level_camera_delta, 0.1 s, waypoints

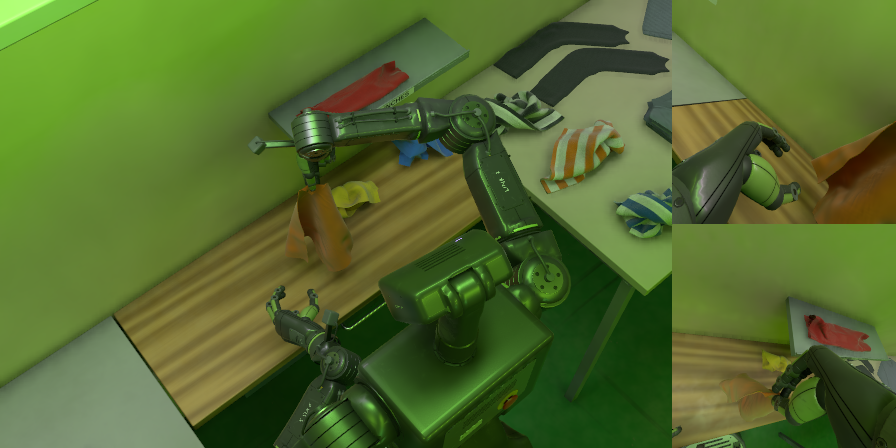R -113 1294 965, 3 98 -21, -8 21 97, 0, tips 15 32 124, 23 47 124, 6 45 125, -10 43 56, -22 41 51. L -159 1492 814, 3 36 93, 100 0 -3, 46, tips 15 -17 124, 23 -77 125, 7 -77 125, -10 -40 66, -22 -39 60. Base. Camera 2433, -4 83 55, 100 5 0

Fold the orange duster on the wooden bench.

R501500500500500500500t501513497i498494498m500494497r500500500l500500500 L535505554502472500499t500500500i500501499r500500499l500500499 B501500500
